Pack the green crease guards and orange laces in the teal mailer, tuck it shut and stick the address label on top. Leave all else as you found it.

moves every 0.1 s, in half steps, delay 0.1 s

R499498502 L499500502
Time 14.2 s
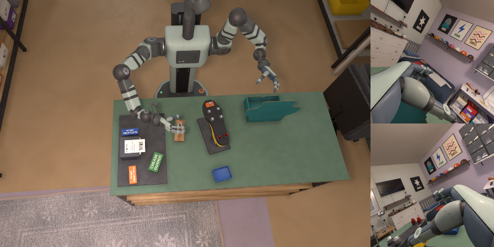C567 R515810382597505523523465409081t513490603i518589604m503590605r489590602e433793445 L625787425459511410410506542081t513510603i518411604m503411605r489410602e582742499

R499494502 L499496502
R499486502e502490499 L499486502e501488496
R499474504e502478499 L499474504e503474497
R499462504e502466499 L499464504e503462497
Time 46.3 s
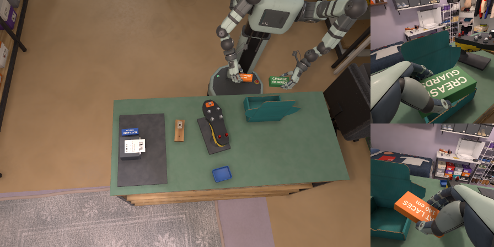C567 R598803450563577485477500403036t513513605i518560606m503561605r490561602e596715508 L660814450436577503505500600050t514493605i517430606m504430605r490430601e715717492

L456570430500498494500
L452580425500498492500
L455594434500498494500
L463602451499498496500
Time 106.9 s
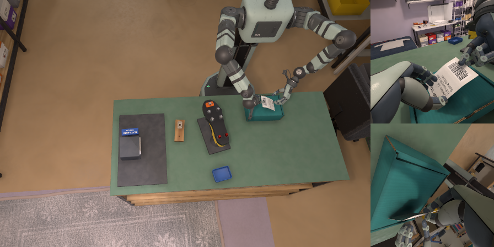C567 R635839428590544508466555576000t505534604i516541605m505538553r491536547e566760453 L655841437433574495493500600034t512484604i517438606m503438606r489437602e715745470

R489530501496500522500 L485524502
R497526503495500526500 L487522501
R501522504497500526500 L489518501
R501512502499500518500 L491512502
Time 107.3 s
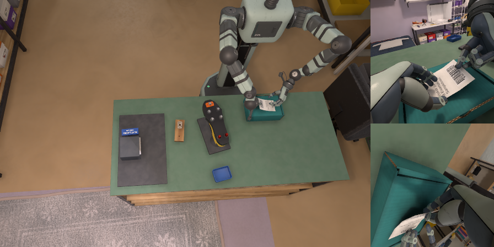C567 R634845428581559507457550575000t505534604i516541605m505538553r491536547e573758453 L653846436433574495493500600034t512484604i517438606m503438606r489438602e712750467

L493510502
L495510503502502499500
L495508505r499498501
R498500501
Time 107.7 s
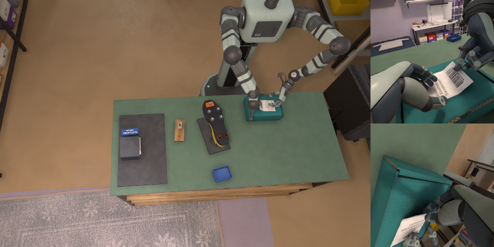C567 R634846428579561507455549575000t505534604i516541605m505538553r491536547e576758452 L652846436433574495493501600034t512484604i517438606m503438606r490439601e712750466

hold
Lr499497502
R498498501
R496498501 Lr498497502
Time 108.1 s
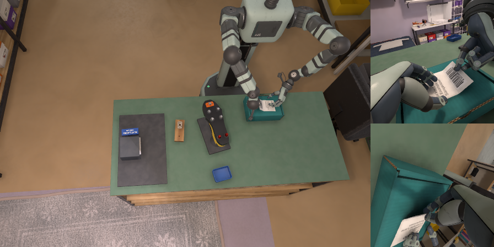C567 R634846429579561507455549575000t505534604i516541605m505538553r491536547e575758452 L652846436434575495493501600034t512484604i517438606m503438606r490439601e712750466

R492500500 Lr498496502
R489500501
R487498501 Lr498495502
R487498501i501500500
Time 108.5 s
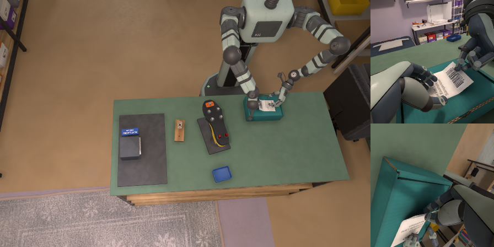C567 R633846428579561508455549575000t505534604i516542605m505538553r491536547e575758453 L652846436433574495493501600034t512484604i517438606m503438606r490438602e711750466

R487498501
R489498501i500499500 Lr497495502
R488496499i500499500
R490496499t501500500
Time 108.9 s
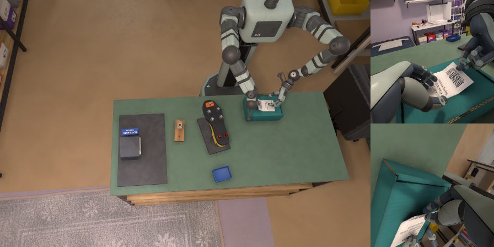C567 R631846428579561507455549575000t505534604i516541605m505538553r491536547e574758453 L652846436433574495493501600034t512484604i517438606m503438606r490438602e711750466

R492498500
R494500500
R496500501t501500500
Lr497495502
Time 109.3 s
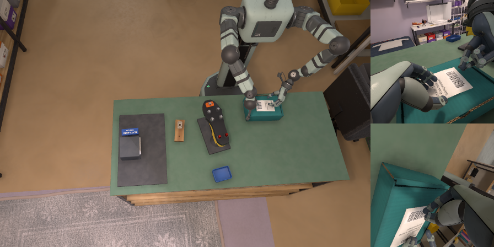C567 R629846428579561507455549575000t506534604i516540605m505538553r491536547e573758453 L652846436433574495493501600034t512484604i517438606m503438606r490438602e711750466

hold
hold
Lr497494501
hold
R502500501t501500500
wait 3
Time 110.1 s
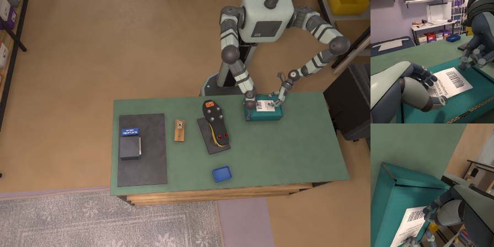C567 R630846428579561507455549575000t507534604i516540605m505538553r491536547e573758453 L651846436433574495493501600034t512484604i517438606m503438606r490438602e711750466

R484470500486492496500t506500501i498505501m500499509r500498508 L499496504r497494501
R468440502475484493500t506496501i497508501 L491486502
R456426511469480492500t505493500i497512501 L467484500
R451430522469478492500t503490499i498516501m500500503 L446492500r501502500
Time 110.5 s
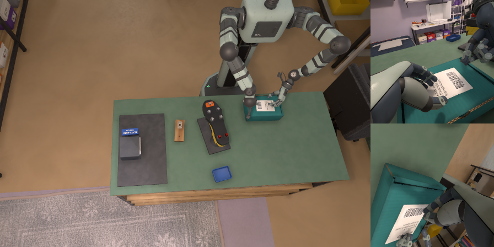C567 R626838428580560506451558565000t511532605i515543605m505536560r491534554e566746457 L650845436433575496494500600034t512484604i517438606m503438606r487432603e709748466

R445436529467478491500t501489500i499514500 L449508499r502505499
R444440533467480491500t500488500i499513499m500500501 L463522498r502505499
R446444533469480492500t500489500i499511499 L483518502
R452448531473482493500 L497506503r501500500
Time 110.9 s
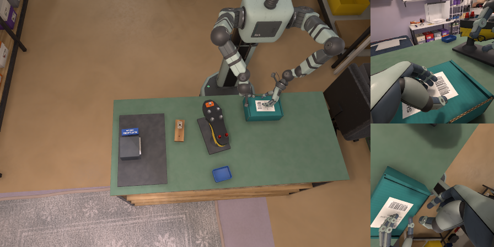C567 R614824434583556504447574541016t513519605i513560606m505536562r491534555e552732468 L641846435433574495494500600034t512484604i517438606m503438606r489438601e702750463

R460458527479484494500 L497486505
R470468519483488495500i500501500 L489468503r500500501
R482482512 L469466498
R494494507498498501500 L455482498
